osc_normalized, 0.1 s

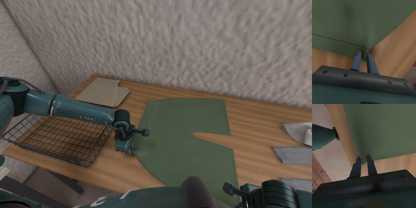R 260 -235 814, 2 0 -100, 100 -1 2, 18. L 386 216 815, 1 -1 -100, -100 -1 -1, 17. Base. Head 14 43. Camera 109 20 1395, 71 18 -68, 25 -97 0

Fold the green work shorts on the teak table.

[0.000, 0.000, 0.000, 0.000, 0.000, 0.000, 0.80, 0.000, 0.000, 0.000, 0.003, 0.002, 0.000, 0.79, 0.000, 0.000, 0.000, 0.000, 0.000]
